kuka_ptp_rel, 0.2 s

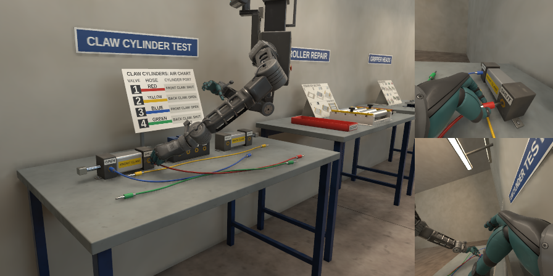R joints -1 15 -34 126 80 -49 -12, 300 117 288, -34 85 -41, 60 53 60, 96, tips 15 -12 123, 21 106 124, 4 106 125, -13 107 122. L joints -50 68 16 79 33 6 98, 403 688 45, 58 -35 -74, -57 -82 -7, 3, tips 17 -36 124, 16 -61 125, 7 -46 62, -10 -43 56. Torso joints 431. Base. Camera -112 1824 413, 25 -94 -21, -97 -26 1

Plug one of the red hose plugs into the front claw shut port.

L: PTP_REL {A1 0.59, A2 -0.11, A3 -0.27, A4 0.22, A5 -0.04, A6 -0.47, A7 -0.17}
L: GRIP(0.0)
